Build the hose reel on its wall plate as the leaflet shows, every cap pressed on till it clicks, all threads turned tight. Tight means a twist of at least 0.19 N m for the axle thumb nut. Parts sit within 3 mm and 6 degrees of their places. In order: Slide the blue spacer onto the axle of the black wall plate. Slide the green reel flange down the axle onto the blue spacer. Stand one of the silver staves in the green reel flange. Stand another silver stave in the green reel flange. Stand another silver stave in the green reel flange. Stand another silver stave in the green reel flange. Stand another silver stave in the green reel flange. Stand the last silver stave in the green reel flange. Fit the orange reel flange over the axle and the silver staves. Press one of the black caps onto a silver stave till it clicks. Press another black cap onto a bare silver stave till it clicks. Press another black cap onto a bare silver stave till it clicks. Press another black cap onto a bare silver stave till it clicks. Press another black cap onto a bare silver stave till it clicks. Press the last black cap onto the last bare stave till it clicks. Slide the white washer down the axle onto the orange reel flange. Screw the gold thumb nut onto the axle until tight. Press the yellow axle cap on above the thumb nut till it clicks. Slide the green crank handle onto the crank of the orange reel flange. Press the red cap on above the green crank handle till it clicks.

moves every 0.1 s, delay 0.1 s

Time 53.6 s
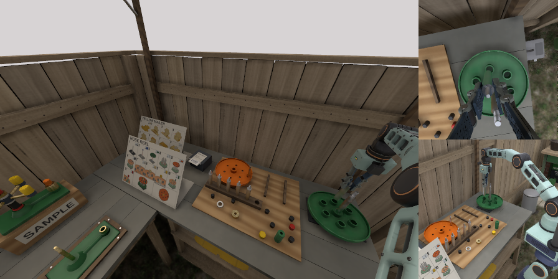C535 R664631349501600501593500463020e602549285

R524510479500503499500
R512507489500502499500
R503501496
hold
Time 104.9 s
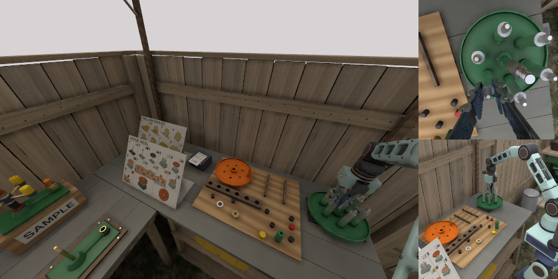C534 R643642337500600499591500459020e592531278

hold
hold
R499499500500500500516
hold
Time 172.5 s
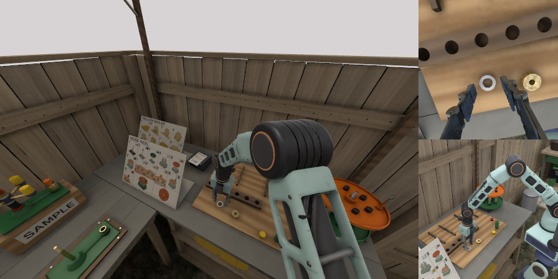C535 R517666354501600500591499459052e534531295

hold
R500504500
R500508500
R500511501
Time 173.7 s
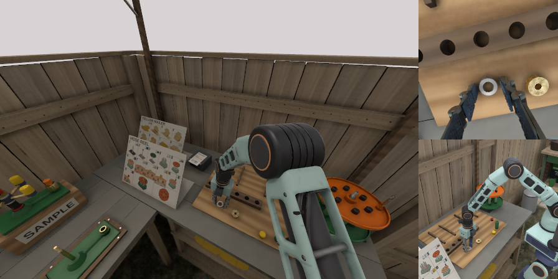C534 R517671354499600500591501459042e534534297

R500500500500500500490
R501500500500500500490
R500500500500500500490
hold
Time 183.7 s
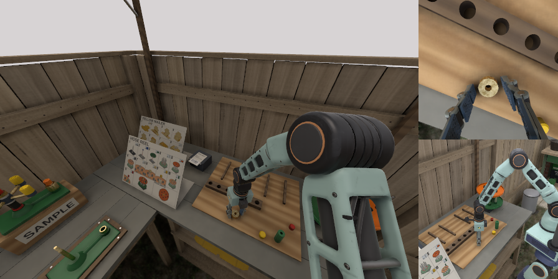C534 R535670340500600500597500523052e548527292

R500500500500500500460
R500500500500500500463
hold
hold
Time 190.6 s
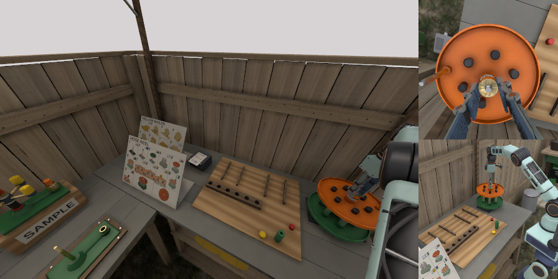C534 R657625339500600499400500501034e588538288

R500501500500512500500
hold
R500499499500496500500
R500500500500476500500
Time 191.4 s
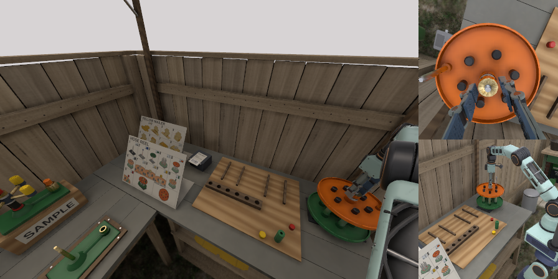C534 R657626339500600499403500475046e588537287

R501500500500444500500
R500499499500444500500
R500499500500444500500
R500500500500444500500
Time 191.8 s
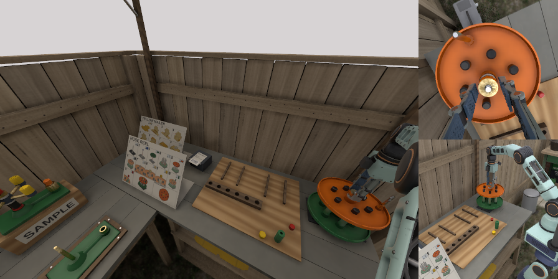C534 R657626339500600499453499412045e592536284

R500501500500444500500
R500500499500445500500
R500500499500444500500
R500500500500444500500
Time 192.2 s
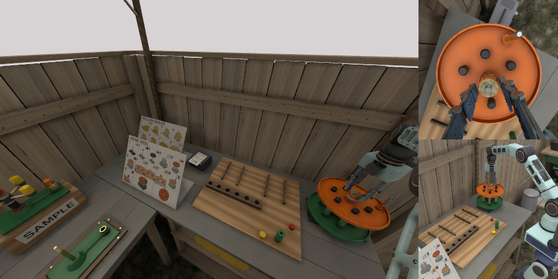C534 R657626339500600499534499406045e595535280

R500500500500444500500
R500500500500444500500
R500500499500444500500
R500500500500444500500
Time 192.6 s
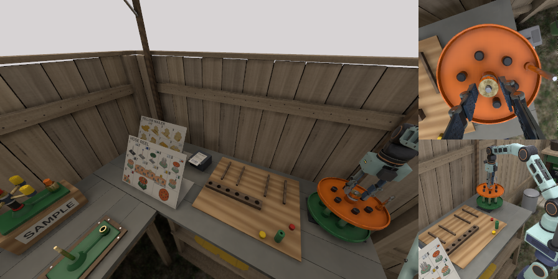C534 R657626339500600499593500462046e598535277

R500500500500444500500
R501500500500444500500
R500500500500444500500
R500500500500443500500
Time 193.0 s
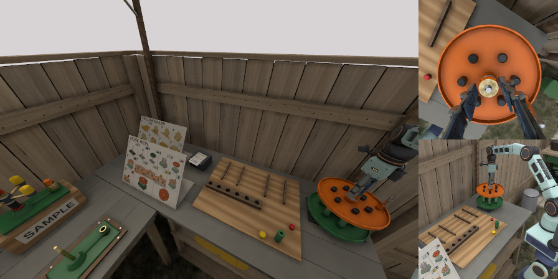C534 R657626339500600499590501543045e602536274

R500500500500443500500
R500500500500445500500
R500500500500444500500
R500500500500445500500
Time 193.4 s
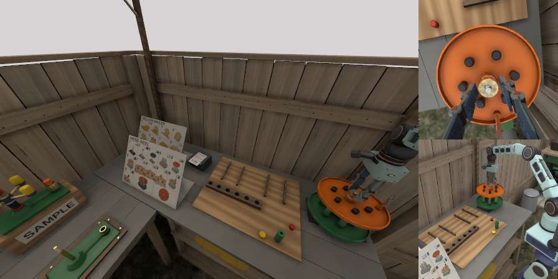C534 R657626339500600499528501596045e605537271

R500500501500448500500
R500500500500467500500
R500500500500487500500
hold
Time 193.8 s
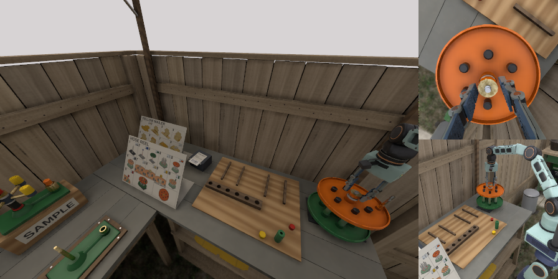C534 R657626339500600499460501592046e608539269

R500500500500501500460
R500500500500501500460
R500500500500500500460
R500500500500500500461
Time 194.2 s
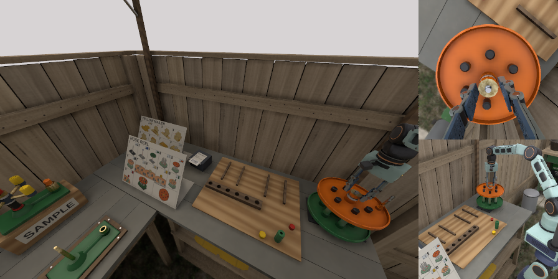C534 R657626339500600499459501591039e608539268

hold
hold
hold
hold
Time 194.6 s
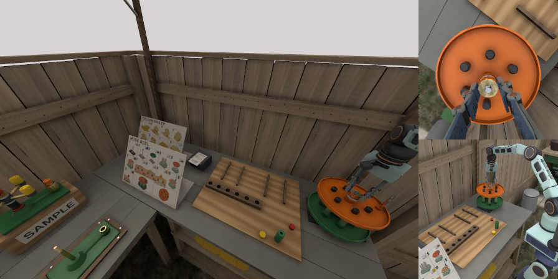C534 R657626339500600499459501591037e608539268

R500500500500523500500
R500500500500546500500
R500500500500554500500
R500500500500555500500
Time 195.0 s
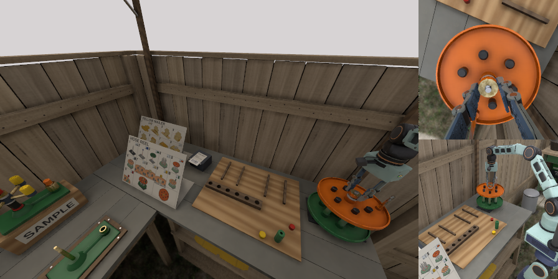C534 R657626339500600499491501600037e607538270

R500500500500556500500
R500500500500555499500
R500500500500555499500
R500500500500555500500
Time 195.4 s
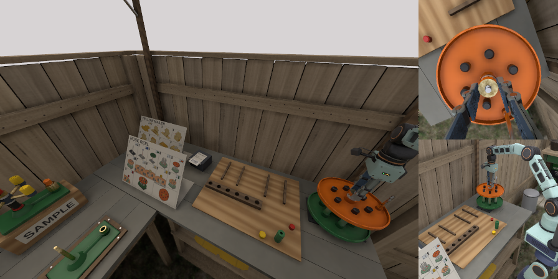C534 R657626339500600499567501574037e603537273

R500500500500554500500
R500500500500555499500
R500500500500556500500
R500500500500555500500
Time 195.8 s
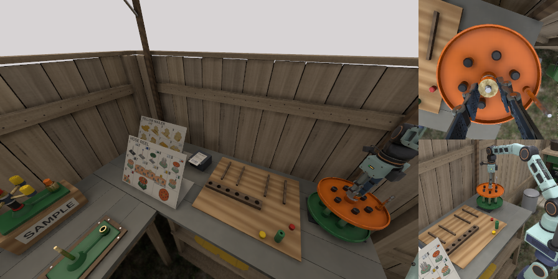C534 R657626339500600499600500502037e600536276

R500500500500555500500
R500500500500555500500
R499500501500555500500
R499500501500555500500
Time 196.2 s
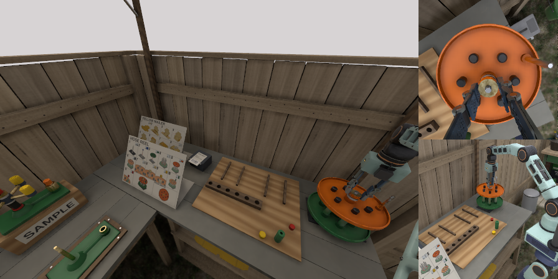C534 R658626339500600499569500428037e596535279

R500500501500556500500
R500500501500555500500
R500500501500554500500
R500500501500554500500
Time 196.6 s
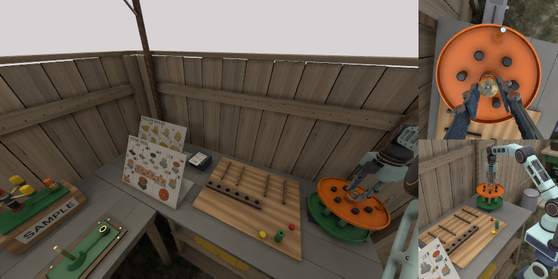C534 R658626339500600499493499400037e593536282

R500500501500555500500
R500500501500556500500
R500500501500556500500
R500500501500555500500
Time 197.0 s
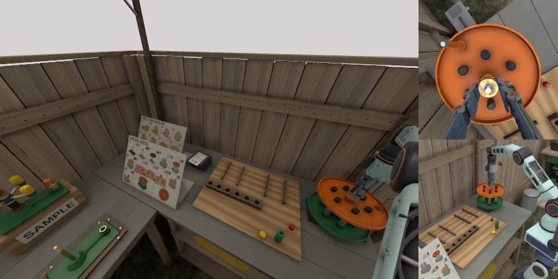C534 R658626339500600499422500437037e590537286

R500500501500555500500
R500500501500551500510
R500500501500533500509
hold
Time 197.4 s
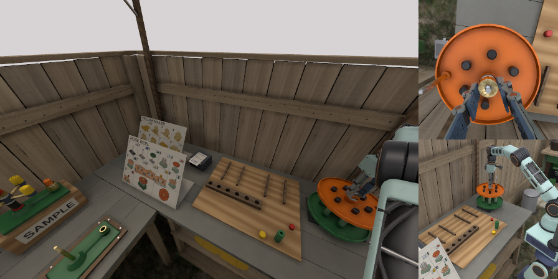C534 R657626339500600499401501512037e587538289

hold
R500501500500496500500
R500501500500477500500
R500500500500456500500
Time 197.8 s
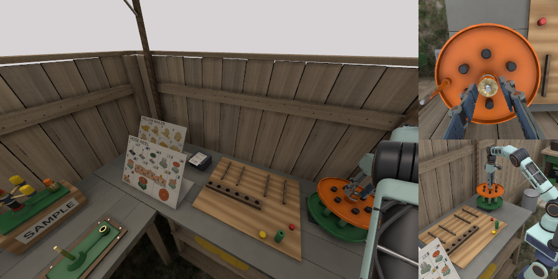C534 R657626339500600499402501520046e587538289

R500499499500446500500
R500500499500444500500
R500500500500444500500
R500500500500443500500
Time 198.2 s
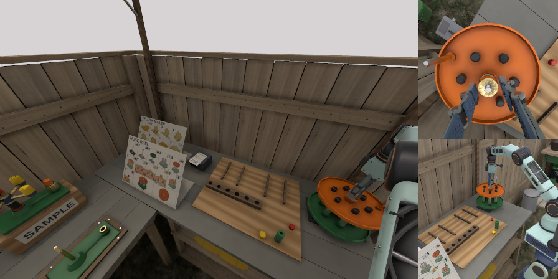C534 R657626339500600499413500450046e589537286

R500500500500445500500
R500500500500445500500
R500500500500444500500
R500500499500444500500
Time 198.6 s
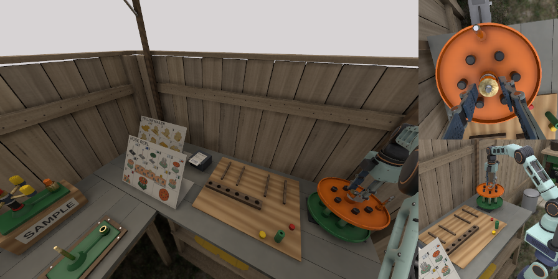C534 R657626339500600499479499402046e593536283

R500500500500444500500
R500500500500445500500
R500500500500445500500
R500500500500443500500
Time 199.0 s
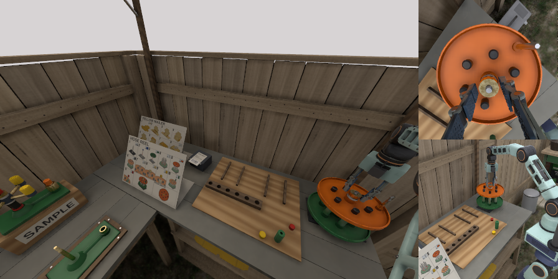C534 R657626339500600499558500419046e596535279

R500499500500444500500
R500500499500444500500
R500500500500444500500
R500500500500445500500
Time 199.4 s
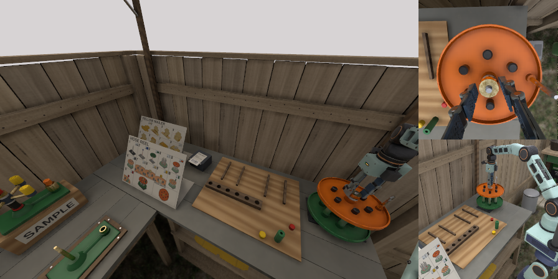C534 R657626339500600499599500490046e599536276

R500500500500444500500
R500500500500444500500
R500500500500445500500
R500500500500445500500
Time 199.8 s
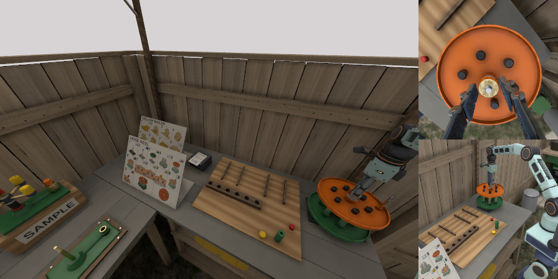C534 R657626339500600499574501567046e603537273

R500500500500445500500
R500500500500444500500
R500500500500444500500
R500501500500448500500
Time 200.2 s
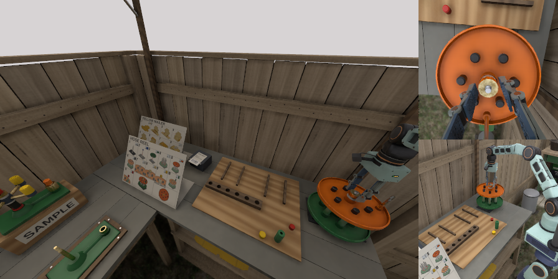C534 R657626339500600499501501600046e606538270

R500500500500467500500
R500500500500488500500
hold
R500500500500500500460
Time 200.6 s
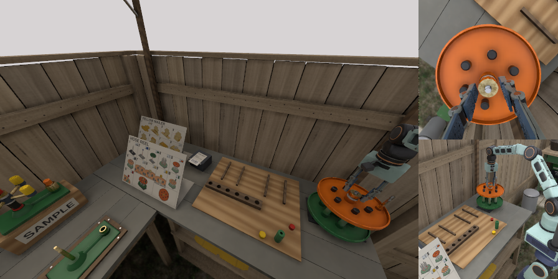C534 R657626339500600499452501588046e608539268

R500500500500500500460
R500500500500500500460
R500500500500500500490
R500500500500500500490
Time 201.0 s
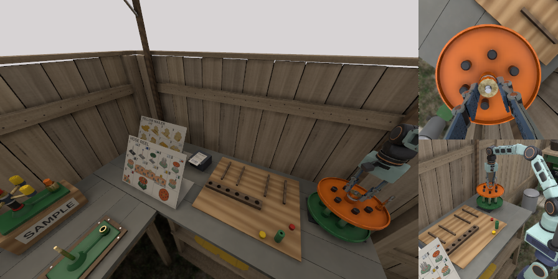C534 R657626339500600499452501588037e608539268

R500500500500500500490
hold
hold
R500500500500524500500
R500500500501547500500
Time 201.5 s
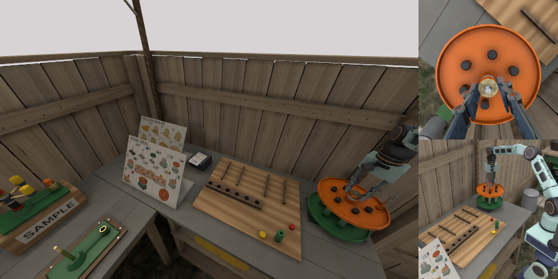C534 R657626339500600499452501588037e608539268

R500500500501555500500
R500500500500555500500
R500500500500556500500
R500500500501556500500
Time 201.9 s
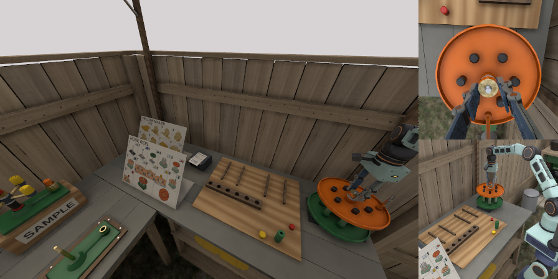C534 R657626339500600499525501597037e605537271

R500500500500556500500
R500500500500556500500
R500500500500556499500
R500500500500557500500
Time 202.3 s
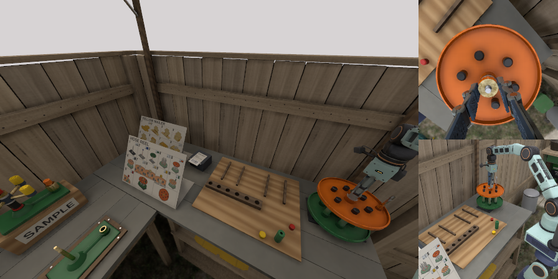C534 R657626339499600499588501547037e602536274

R500500500500556500500
R500500500500555500500
R500500500500555500500
R500500500500555500500
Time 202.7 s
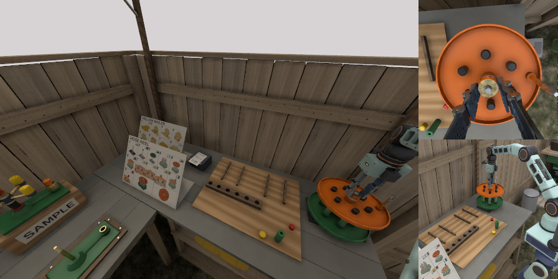C534 R658626339500600499594500465037e598536277

R500500501500556500500
R499500501500556500500
R500500501500556500500
R500500501500556500500
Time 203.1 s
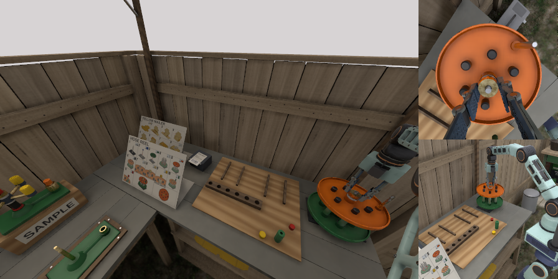C534 R657626339500600499537499407037e595535281

R500500501500556500500
R500500501500556500500
R500500501500556500500
R500500501500556500500
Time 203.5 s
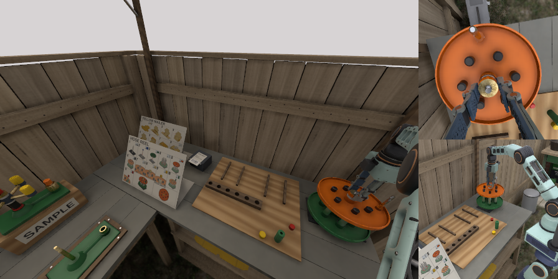C534 R658626339500600499456499410037e591536284

R500500501500556500500
R500500501500556500500
R500500501500556500500
R500500501500552500510
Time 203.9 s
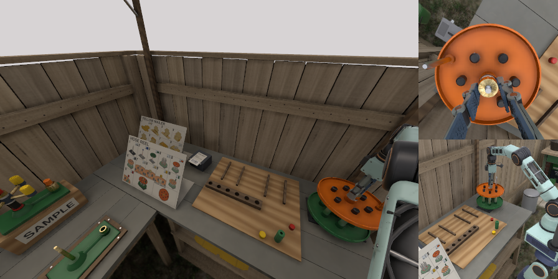C534 R657626339500600499404500473037e588537288

R500500501500533500509
hold
hold
R500500499500496500500
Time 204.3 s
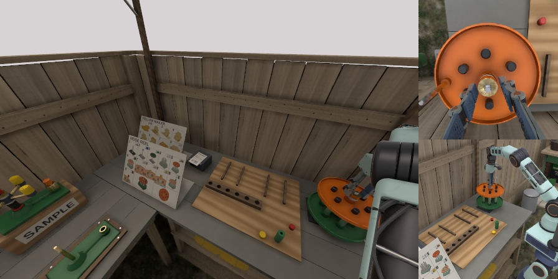C534 R657626339500600499402501522046e586539290

R500500500500477500500
R500500500500456500500
R500500500500445500500
R500500499500444500500
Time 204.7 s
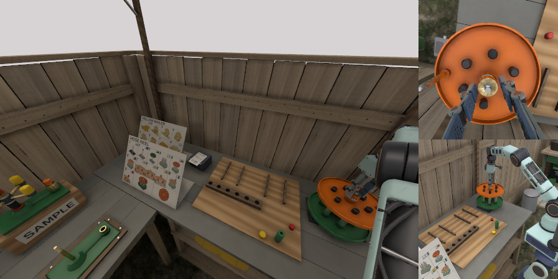C534 R657626339500600499401500489046e588538288

R500500500500444500500
R500500500500444500500
R500500500500444500500
R500500500500444500500
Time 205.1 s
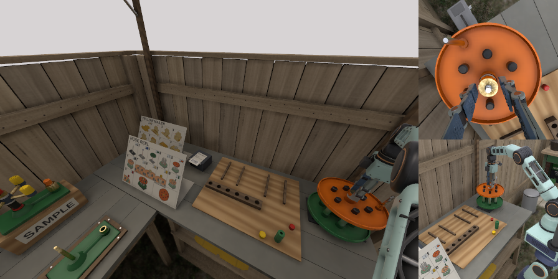C534 R657626339500600499441499419046e591536285

R500500499500444500500
R500500499500444500500
R500500500500444500500
R500500500500444500500
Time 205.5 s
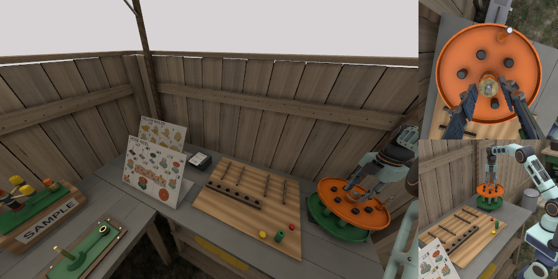C534 R657626339500600499521499402046e594535281

R500500500500444500500
R500500500500444500500
R500500500500444500500
R500500500500444500500
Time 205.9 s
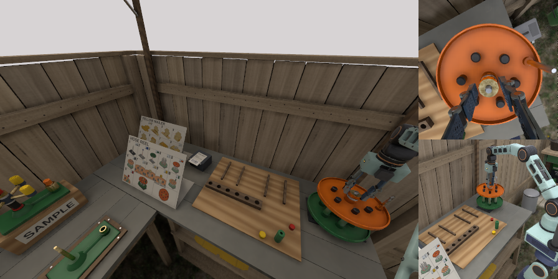C534 R657626339500600499587500450046e598535278

R500500500500444500500
R500500500500444500500
R500500500500445500500
R500500500500444500500
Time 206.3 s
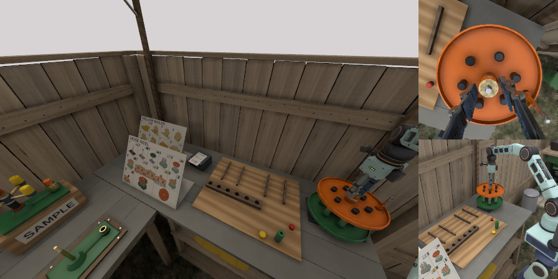C534 R657626339500600499595501531046e601536275

R500500500500445500500
R501500500500444500500
R500500500500444500500
R500500500500443500500
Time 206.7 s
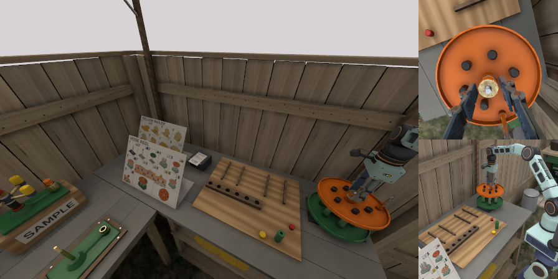C534 R657626339500600499542501591046e605537272

R500500500500445500500e510504490
R500500500500448500500
R500500499500467500500
hold
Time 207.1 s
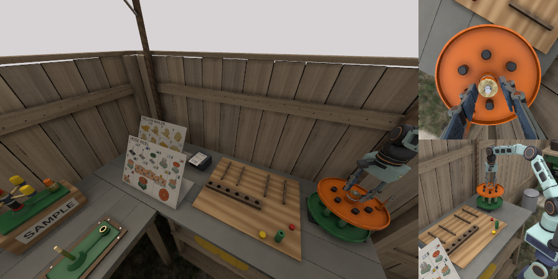C534 R657626339500600499462501592046e608539268

hold
R500500501500500500460
R500500500500500500460
R500500500500500500460
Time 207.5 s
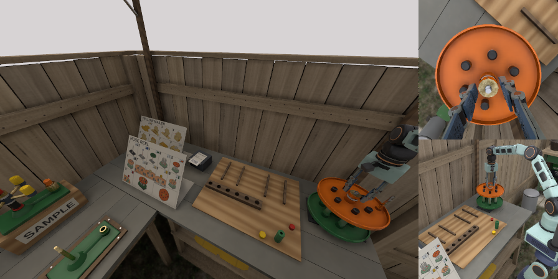C534 R657626339500600499452501588046e609539268

R500500500500500500461
hold
hold
hold
